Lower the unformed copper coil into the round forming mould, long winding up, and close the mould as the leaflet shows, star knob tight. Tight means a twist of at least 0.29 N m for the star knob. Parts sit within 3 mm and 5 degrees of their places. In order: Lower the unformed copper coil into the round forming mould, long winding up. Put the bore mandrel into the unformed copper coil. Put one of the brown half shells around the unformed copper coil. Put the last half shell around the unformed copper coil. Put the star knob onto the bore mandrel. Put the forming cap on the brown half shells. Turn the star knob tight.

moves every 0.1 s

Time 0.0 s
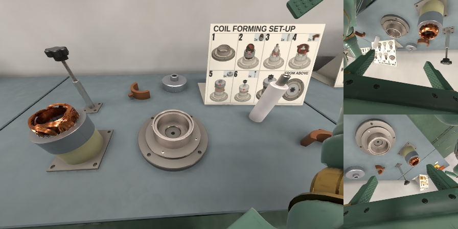C544 R525496278436575515450474418110e593504310 L435500253553564555426505567110e372528212

hold
R501498499 L501498499
R501495498e502496498 L501495498e500494494
R501491498e504491496 L501490498e500489489
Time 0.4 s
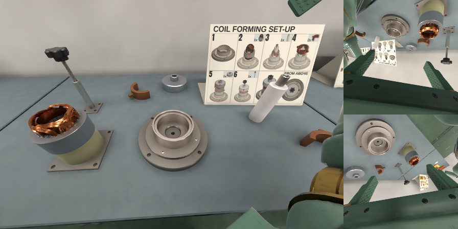C544 R525495278436575515450474418110e593505310 L435500254553564555426505567110e372528211

R501486497501500500500e505487494 L501485497501500500500e502485487
R501482498e506484493 L501482498e502482487
R501479499e506482492 L500480499e503478487
R501476499e505479491 L500475499e504475489
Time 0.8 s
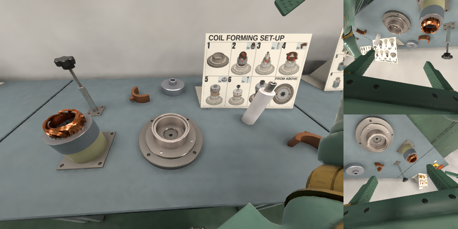C544 R524495281436575516450474417110e593506311 L433499257554564555426504567110e371528210

R501473498e504478491 L500473499e505473491
R500477499e504481493 L500477499e504477492
R500481500e504483494 L500481499e503480492
R500482500e505484494 L500482500e503481492
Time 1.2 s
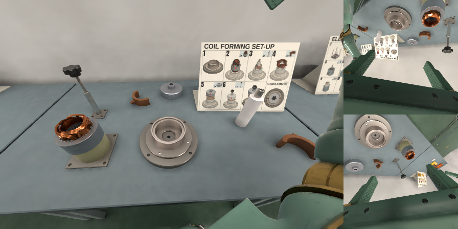C544 R522494285436575516450474417110e593506312 L431498261554564555426504567110e371527211

R501482499e504484494 L500482499e503482493
R501484499e504485495 L500484499e503483494
R500482500e504483495 L500482500e503481493
R500478500e504480494 L501478500501500501500e504477492
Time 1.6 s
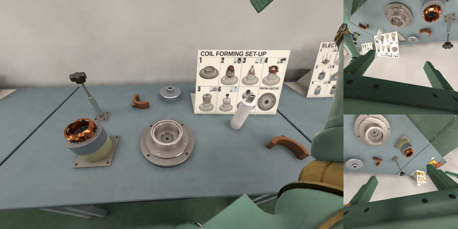C544 R520495289436575516450474417110e593507313 L429499265554564555426504567110e370528211

R500477499e504479493 L501477499e504476492
R500478499e504480494 L500479499e504478494
R500479500e503480494 L499478500e503478494
R500479500e503481494 L500479500e503478494
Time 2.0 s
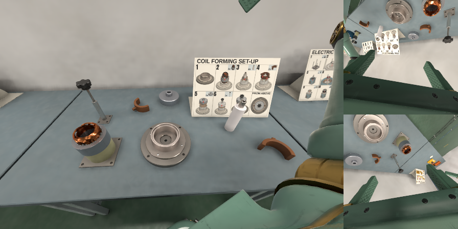C544 R518495293436575516450474417110e592507314 L428499269553564556426503567110e370527213

R500482500e503483495 L501482499e503481495
R500482500e503483496 L500482500e503481495
R500479500e503481495 L500479500e503478494
R501480499e503482495 L500481500e503480494
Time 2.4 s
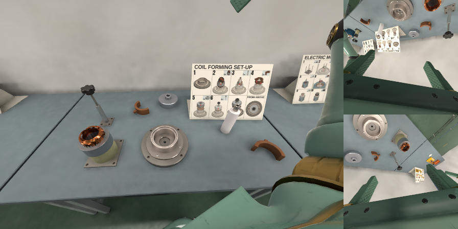C544 R516495296436575516450474417110e592508315 L426499272553564556426503567110e370527213

R501482499e503483496 L500482499e503482496
R500481500e503481496 L499480500e503479496
R500477501e502478495 L500477500e503476495
R500477500e502479495 L500478500e503476495
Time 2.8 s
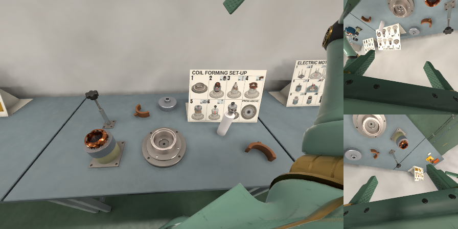C544 R515495299436575516450474418110e591509317 L424499275553564556426503567110e369527215

R500480500e502481496 L500481500e502479496
R500481500e502481496 L500481500e502479496
R500480500e502480496 L500479500499500500500e503478496
R500480500e502480496 L500479500e502478496
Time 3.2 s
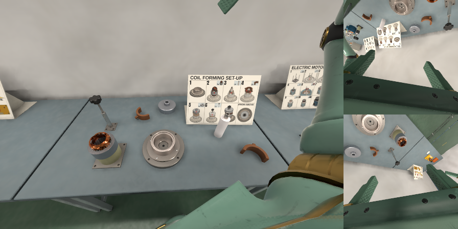C544 R514496302436575516450474417110e591509317 L423500278553564555426504567110e369526215

R500479500e502480496 L500479500e502479496
R500480501e501481497 L500481500e502481496
R500482501e501482498 L500482500e502481496
R500484500e503483498 L499484501e501482495
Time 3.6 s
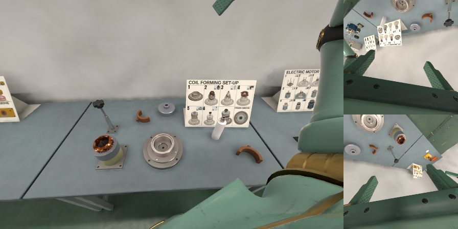C544 R512496305436575516450474417110e590510318 L422501280553564555426504567110e369526216

R500487500e503485498 L499487500e500485494
R500492500e502491498 L500492500e500491496
R500496500 Le500497499
hold
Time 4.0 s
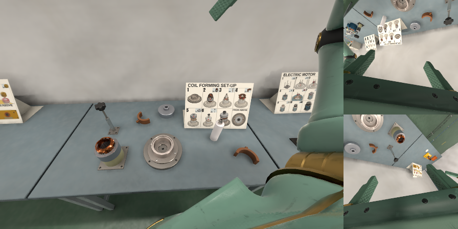C544 R512498306436575516450474418110e591510319 L421503282553564555426504567110e369527216

hold
hold
hold
R496509506500498501500 L499509502501500499500
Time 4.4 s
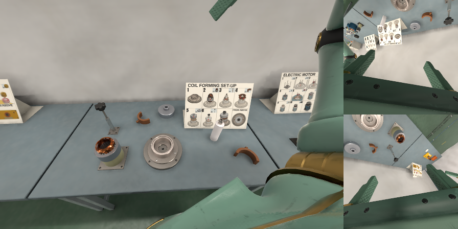C544 R511498306435575516450474417110e591510319 L421503282553564555426504567110e369526216

R492520514500496502500 L498521506502501498500
R487532522501494503500 L496535511503502497500
R483541527502493505500 L494545513504503496500
R481548529503492506500 L494551514505503496500
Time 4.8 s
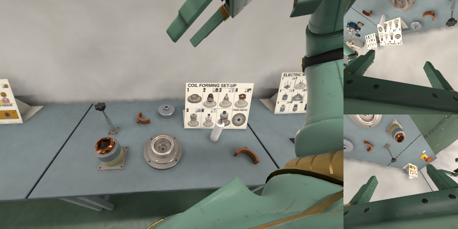C544 R505513316430571511459473413110e594522321 L419519286558558556428504570110e367537210

R479550528503491506500 L494554514506503496500
R478551525503491507500 L494556514505504496500
R476553523504492507500 L493556514505504496500
R475554522504492507500 L493557514505503496500
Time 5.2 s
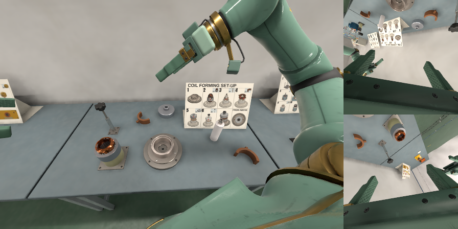C544 R495535327423564505473474407110e598538321 L417543293565550557433503574110e367550200

R473554519504491507500 L493556514505503495500
R472554516504491508500 L494556514505503495500
R471555513504492508500 L494556514505503496500
R470555510504492508500 L494556514504503496500
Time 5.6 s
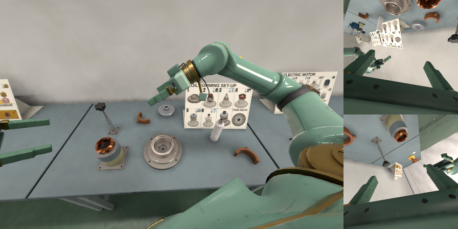C544 R483558334416555497488477403110e596552321 L414567300571540558436502577110e370561197

R469554507504492508500 L493556514504504495500
R468554504504492508500 L493557514504504495500
R467555501505493508500 L494557514505503495500
R467554498505493508500 L494556514505503496500
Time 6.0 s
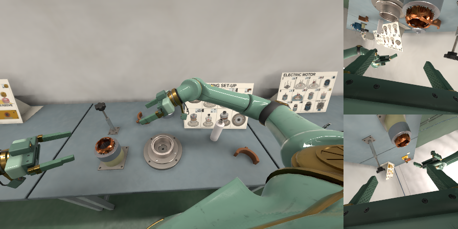C544 R469582336411545490502483402110e587567321 L411591306577530556441501581110e375574202

R467553494505493509500 L494554514504503496500
R465553492504494509500 L494551513503503496500
R465552490504494508500 L495544511503502496500
R465551486505494508500 L497532508503502497500
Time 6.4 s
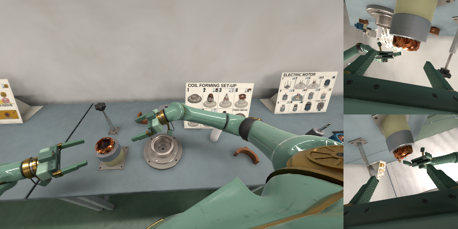C544 R455604333408535484514490401110e575583317 L408611312581522554445501583110e383585212

R465550484505494508500 L498521505
R466546483504495508500 L499510502
R470540483504496507500 L500503501500500500500
R477530486503497505500
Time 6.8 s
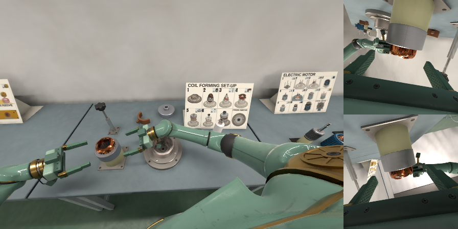C544 R441623327406526479521498402110e559597308 L408615313582520553446500584110e385587216

R485520491502498503500 L500499500
R492509496501499502500
R497503498
hold
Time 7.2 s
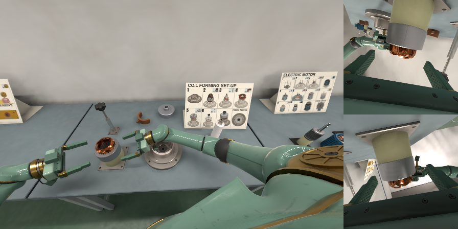C544 R438627325405524478523499403110e553600305 L408615313582520553445500584110e385587216

hold
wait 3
R501498500
hold
R500499500
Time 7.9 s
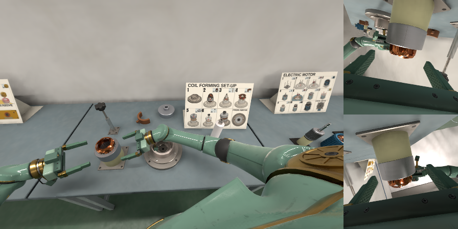C544 R438626325406524478523499403110e554600305 L408615313582520553445500584110e385587216

hold
hold
R489501501 L508499507
R478502502 L516500515
R472503502501500500500 L521501519
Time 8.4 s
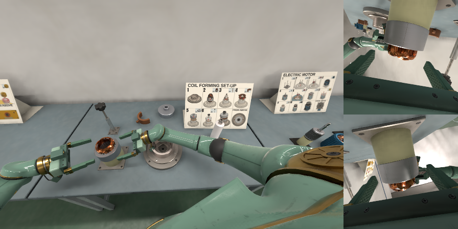C544 R432627326406524478523499403110e548600305 L412615317582520553445500584110e386588218

R473503501 L521502518
R477504498 L519502515
R481504496 L516503511
R484504496500501499500 L514503508
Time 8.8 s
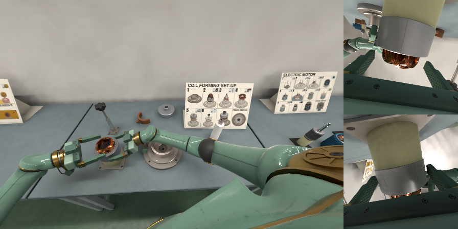C544 R422629325405524478523500403110e537599304 L420617323582520553446500584110e389590224

R486503497 L513503507
R488503497 L512503507
R489502497 L510502506
R491502497 L505501503
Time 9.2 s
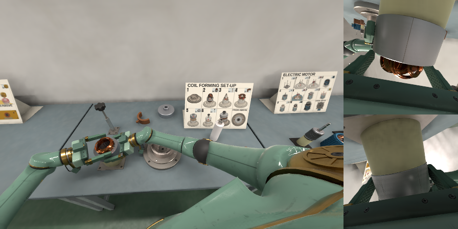C544 R417630324406524478522500403110e531598302 L424618326582521553446500584110e391591226

L501500501
hold
R500499499500500500486 L500500500500500500460
R500499499 L500500500500500500460
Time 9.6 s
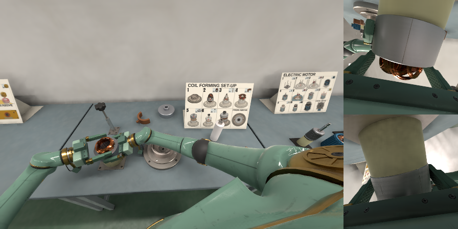C544 R417630324406525478522500403110e530597302 L424618326582521553445501584092e392591226

L500499499500500500460
hold
R500498499 L501497499
R500489499 L501489500
R500479500 L500478500
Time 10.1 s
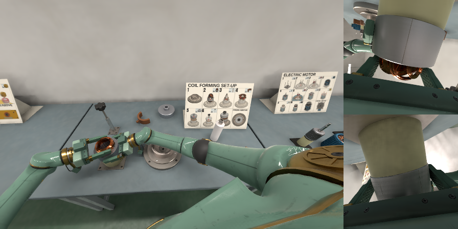C544 R418630324406525478522499402110e532597302 L425618326582521553445501584082e392591225

R499468500 L501467500
R501465499 L502464499
R501465499 L502464499
R501468499499500501500 L501464499500501499500
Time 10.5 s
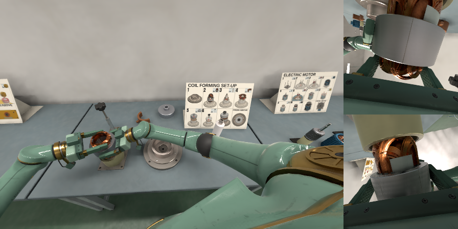C544 R417618324406526479522499402110e536594308 L425605326581522554445501583081e388588224

R502473499497499501500 L502471500497500498500
R505481498494499500500 L504479501495500497500
R508488498490498498500 L507486502491500496500
R510491497487498497500 L508490502488499495500
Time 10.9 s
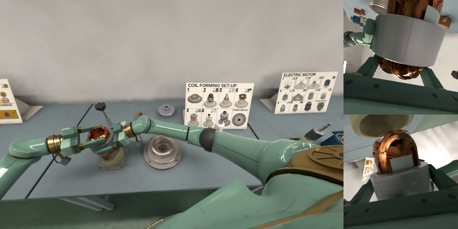C544 R419610324406525476522490403110e539591311 L426598327582525552444510582082e386584225

R510491497486497497500 L508491502486499495500
R510491497485498497500 L508491502485499495500
R511491497484498496500 L509491502485499494500
R512492497484497496500 L509493502484498494500
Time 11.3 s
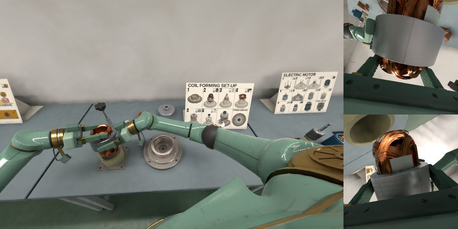C544 R423607323409525468523467409110e541590313 L429596329582531548443531576081e385581229

R511492497484497496500 L509493502484498494500
R511491497483498496500 L509493502484499494500
R511491497483498496500 L509493502485499494500
R511491497484498496500 L509493501485498494500
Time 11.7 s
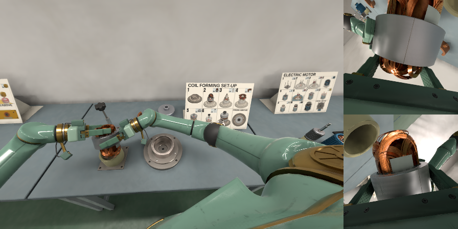C544 R427605322411522460523445420110e543589315 L433596330583536543444552564081e385578233

R511492497483498496500 L509494501484498494500
R510492497483498496500 L509495501484499493500
R511494497483498495500 L509496500484498493500
R511494497483498495500 L509497500484498493500
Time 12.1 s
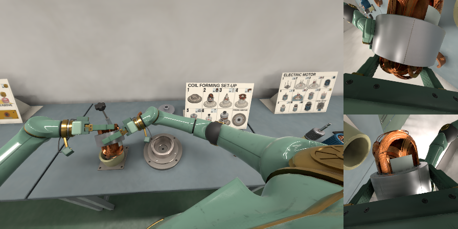C544 R432603321414518453520426436110e545588316 L436596331584539536447569548081e386576238

R511495497483498495500 L509498500484498492500
R510495497483498495500 L509498499484498492500
R511495497483498495500 L509498499485498492500
R511495497483498494500 L509499499484498492500
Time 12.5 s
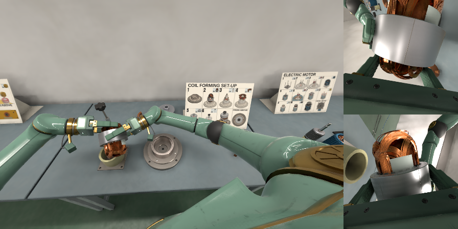C544 R436601320417513446515412455110e546587316 L439597332587540530452583529081e388575242

R511495497483498494500 L510499499484498492500
R511495497483498495500 L510499498484498492500
R510496497483499495500 L510499497484498492500
R510495497483499494500 L510499497484498492500
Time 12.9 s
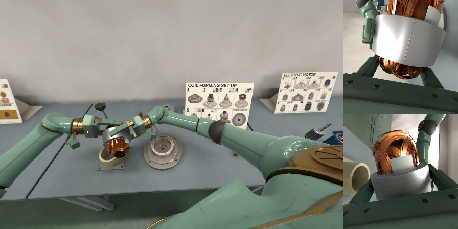C544 R440600320419508442508403476110e548587317 L443599332590538523459591508081e391575246

R510495498483499495500 L510499497485498492500
R509496498485499495500 L509498497486498493500
R507496499488499497500 L507497497490498495500
R504497499492499498500 L505496498493499496500
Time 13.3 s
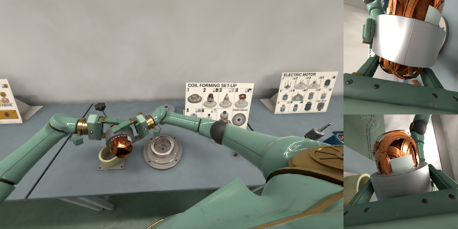C544 R444599319421502439501400495110e549588316 L446600332592535519466593490081e393575248

R502498499495500499500
L502495498498500497500
hold
L501494497
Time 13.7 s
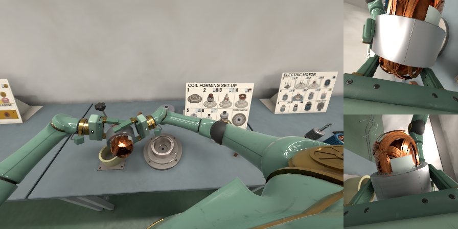C544 R444599319421501439500400498110e550588316 L447601332592535518467594487081e394575249

L500496498500500500500
hold
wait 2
L500496498500500500500
hold
